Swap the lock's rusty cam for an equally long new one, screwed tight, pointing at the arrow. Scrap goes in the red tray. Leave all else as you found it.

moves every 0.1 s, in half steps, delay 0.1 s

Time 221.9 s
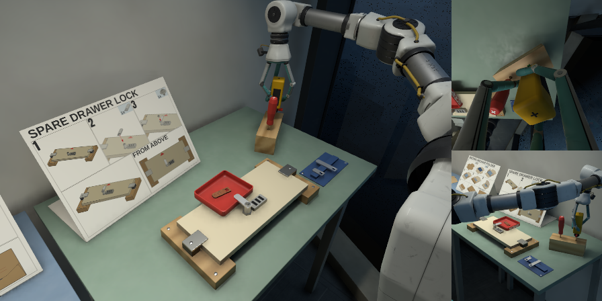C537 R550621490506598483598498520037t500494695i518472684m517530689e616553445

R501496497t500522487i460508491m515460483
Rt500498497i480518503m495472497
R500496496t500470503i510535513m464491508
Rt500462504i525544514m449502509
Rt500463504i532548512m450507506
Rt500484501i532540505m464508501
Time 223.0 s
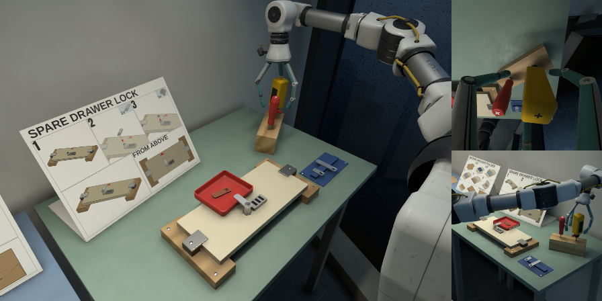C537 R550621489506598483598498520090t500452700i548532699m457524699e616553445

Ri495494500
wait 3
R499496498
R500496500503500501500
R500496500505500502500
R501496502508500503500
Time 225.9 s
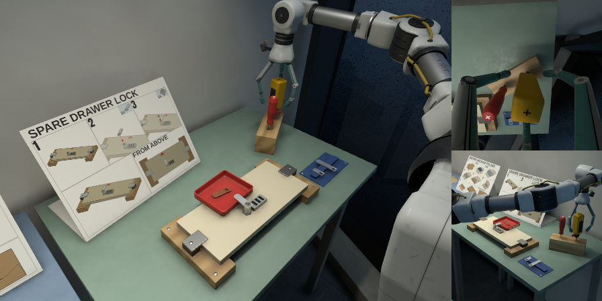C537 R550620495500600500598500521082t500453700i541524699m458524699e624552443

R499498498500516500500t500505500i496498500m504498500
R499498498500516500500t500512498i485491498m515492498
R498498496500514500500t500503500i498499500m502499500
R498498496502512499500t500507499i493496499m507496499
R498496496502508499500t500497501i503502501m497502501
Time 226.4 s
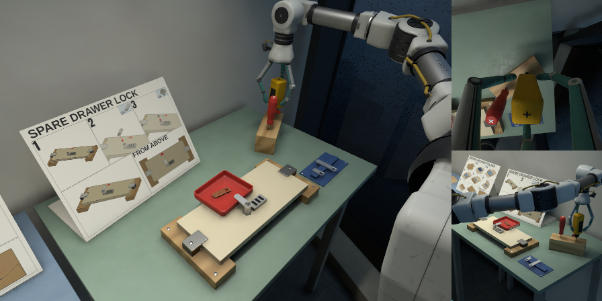C537 R550621495500600500600500510049t500468699i527515699m473515698e623552444

hold
R501496497500502500500
hold
Rt500505500i496497500m504497500
Rm508495500
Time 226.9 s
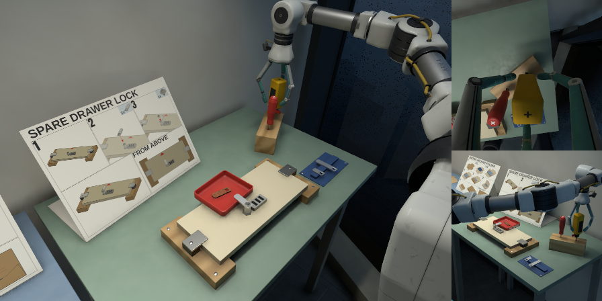C537 R550620496500600500600500506055t500466700i529517699m471517699e623552444

Rt500505500i496497500m504498500
Rt500501500i499500500m499500500
Rt500517495i478488493m519489494
Rt500534488i458476482m541476482
Rt500546480i445467469m555468469
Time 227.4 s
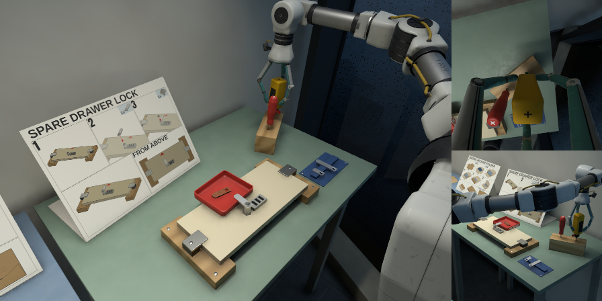C537 R550621496500600500600500506044t500472699i525515699m476514699e623552444

Ri446466469m553469470
hold
Rt500541483i447464468m552470471
hold
hold
hold
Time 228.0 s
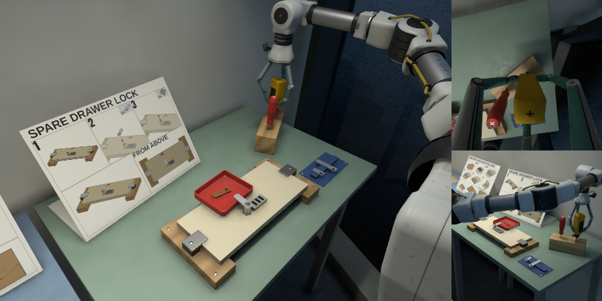C537 R550621496500600500600500506040t500475697i524516699m478514698e623552444

R498494496
R498492496
Ri447463468m552471471
R498492496
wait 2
R498476496
R498456496
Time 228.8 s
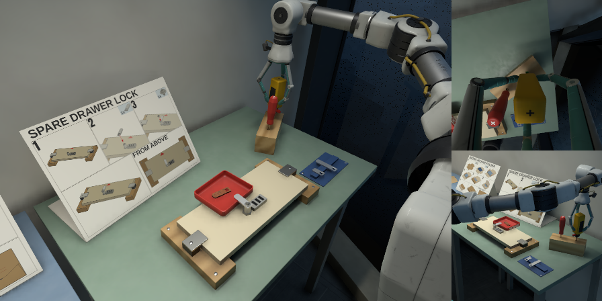C537 R549621496501600500600500506040t500475697i524516699m479514698e623552444

R498438496
R500428496
R498416496
R500408496i446463467
R508412492e491464489
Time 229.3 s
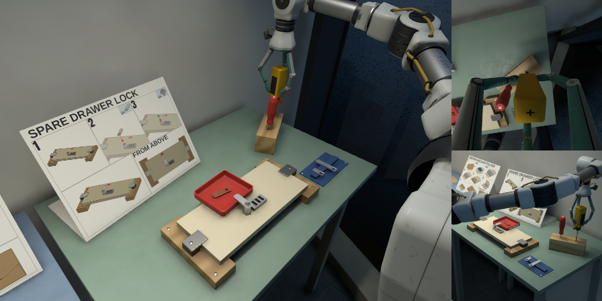C537 R549609496500600500600500506040t500475697i525515699m479514698e621548443

R521422488500498500500e504472489
R545440482500494500500e531486491
R566454475500492500500e557500490
R575466467502490499500e569506489
R573472457500490500500e572506485
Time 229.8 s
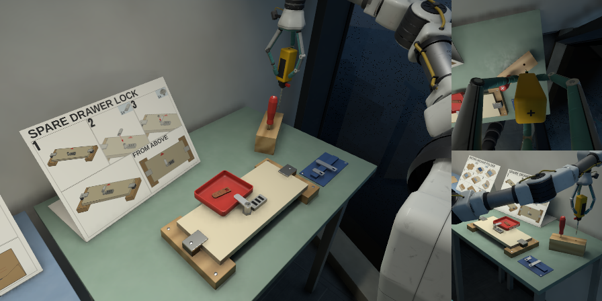C537 R556594493500600500600500509040t500474697i525515699m480514698e625542440

R550476445499490498500
R525482434499490498500
R491486416501490497500t500541484i445463467m549470472
R466490399499488498500
R448492383499486498500
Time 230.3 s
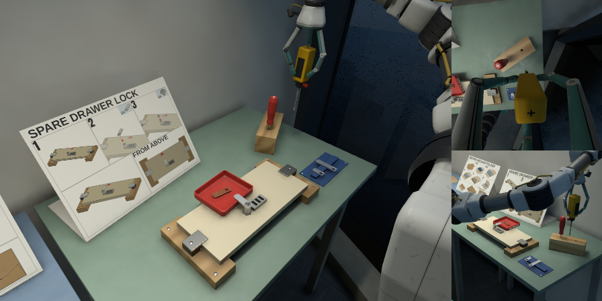C537 R565590482500600501599500516040t500474697i525515699m480514698e639543437

R437494373500486500500e491490500
R434494367500486500500e482482499
R434494365500486500500e474480501
R434494365497486499500e464480503
R434496365497484499500e455476502
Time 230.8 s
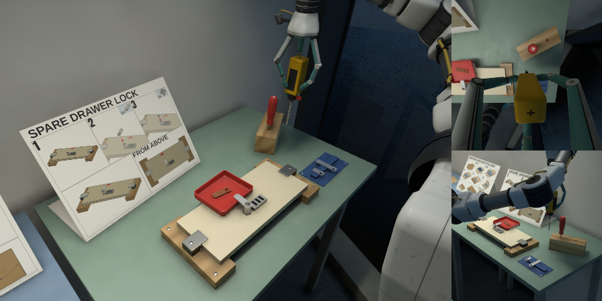C537 R553589455501600502596499527040t500474698i525515699m479514698e636540437

R434496365497484499500e448472501
R434496365500484500500t501541484i445463466m549470473e443470499
R434494365500486500500e433468497
R434494365500486500500e425466494
R434494365497486499500e417466491
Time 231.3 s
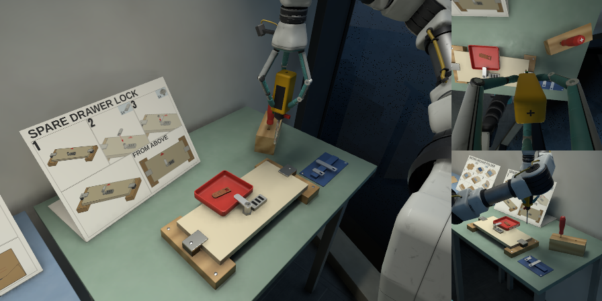C537 R538589425502600502592497538040t500474698i525515699m479514698e623532437

R434496365497486499500e410464485
R437496373498486501500e412466480
R441496382500486500500e418468477
R452496397500488500500t501541484i444463465m548470473e426474476
R459498413500490500500e436482480
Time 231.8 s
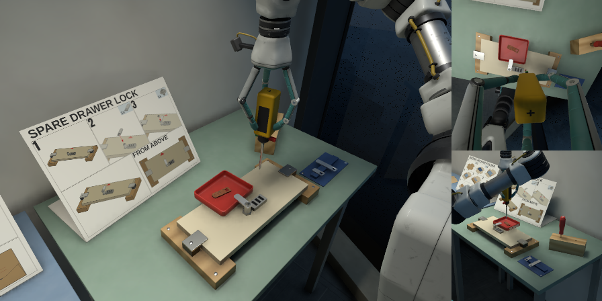C537 R524589397502600502588497548040t500474698i525515699m479514698e602523432

R469504435498494501500e454490485
R477510453498496501500
R486524469
R492534477500498500500t501541484m548471474
R496536486500498500500
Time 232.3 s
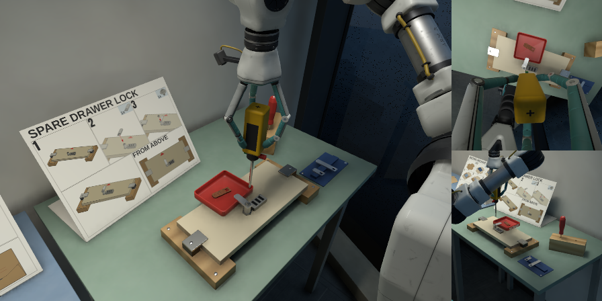C537 R517592383502600502585497552040t500474698i525515699m479514698e591520428

R499530492
R498518496
hold
Rt501541484i444462464m547471474
hold
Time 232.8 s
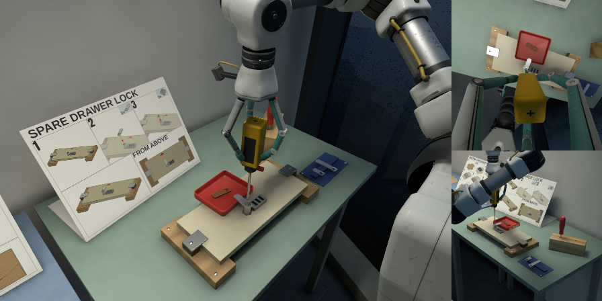C537 R516598382503600502585497553040t500474698i525515699m479514698e588522429

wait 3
R501498497
hold
Rt501542484m546472475
R500498496
hold
hold
R501502497
R503508497
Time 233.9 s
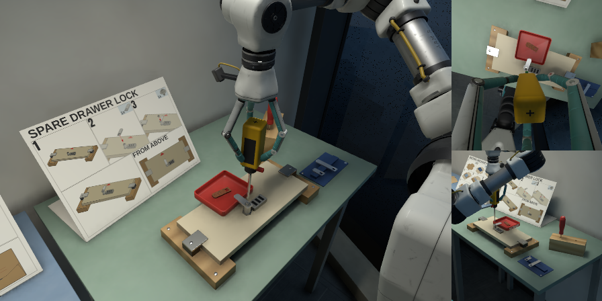C537 R516599382502600502585497553040t500474698i525515699m479514698e588523429

R503512497
R503512497
R500510496
R500508496
R500508496
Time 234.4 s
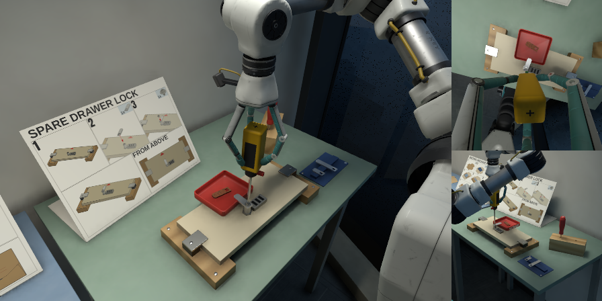C537 R517602382502600502585497553040t500474698i525515699m479514698e588524430

R501506497t501542484i444462463m545472476
R501506497
R501508497t501541484i445462464
Rt501540485i446463466
Rt501540485
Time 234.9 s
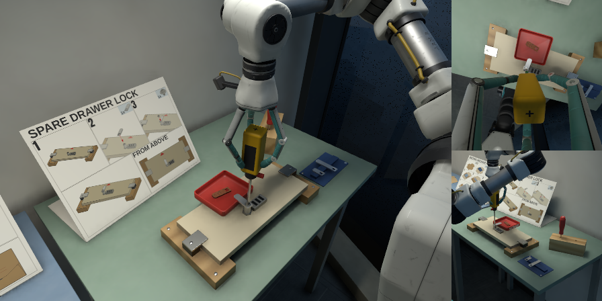C537 R517603382502600502585497553040t500474698i524515698m479513698e588524430

Rt501541484i446463465
Rt501542484i445462464m545473477
Rt501541485i446464466m543472477
Rt501541485
Rt501541485i445465466m542471477
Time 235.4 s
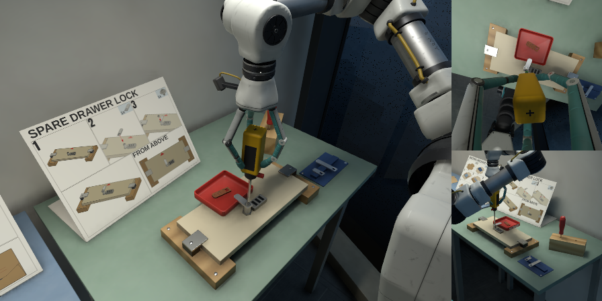C537 R517603381502600502585497553040t500474698i526513698m480514698e588525430

Rt501541485i443467466m540469478
Rt502541485i439471467m535466479
Rt502541484i436474466m531463479
R498500501t502540485i432478466m525459480
R497496499t502538486i428483466m517455481
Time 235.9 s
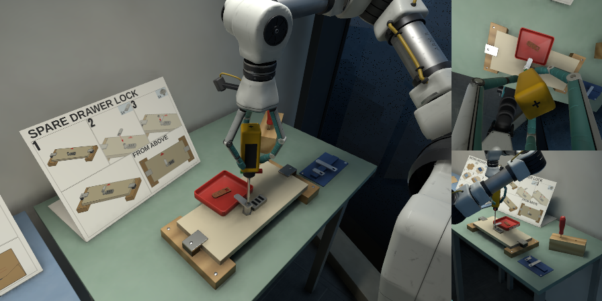C537 R517603381502600502584497554043t500476697i539502698m497521695e588525431

R497494499t500538485i431482471m527462478
R497494499
Rt500536486i432483473m526463479
Ri433483473m524463480
Rt500534487m523463481
Ri434484474m522463481
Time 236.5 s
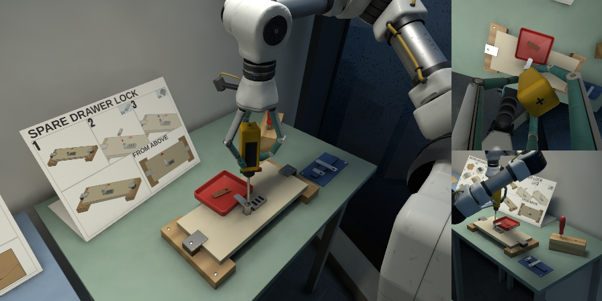C537 R517604381502600501584498554045t500478696i541502699m501523695e588525431

hold
R499494498502502499500t500533488m521464482
R499494498502494499500e504496500
R499494498502484499500e502498499
R499494498502472499500
R501494497502462499500m523464481
R501494497502458499500t500535487i435480473m527464479
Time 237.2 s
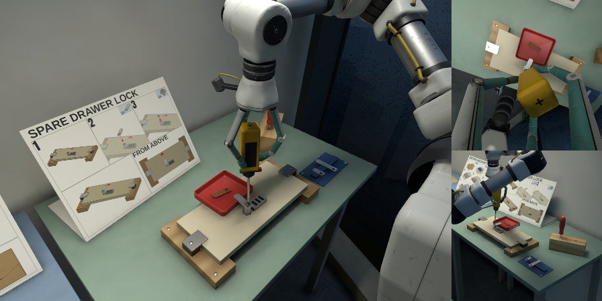C537 R517603382502600502579498562043t500477696i539504699m498522695e588525431

R502494495503456501500t500537486i435476471m532464476
R502494495502458499500t500538485i436474470m535465475
R500496496502460499500
R499496498502468499500
R501496497502478499500
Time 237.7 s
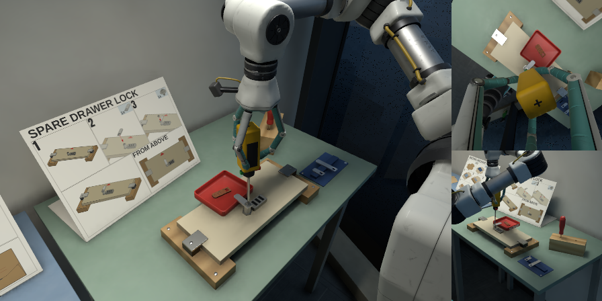C537 R517603381501600503555497584043t500477696i538505699m496521695e587528432

R501496497500488500500i436473470m534466476e506502504
hold
hold
hold
Rm530467478
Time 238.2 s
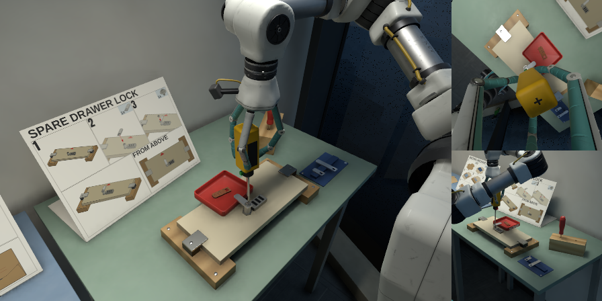C537 R517603381501600502546497589044t500477696i540503699m499522695e587528432

Rt500537486i433478471m526467481
R500488496t500536486i433481472m522467483
R501478497t500535487i434482473m521468484
R505470498502500504500
R511466500502502505500t500534487i435482474m520468484
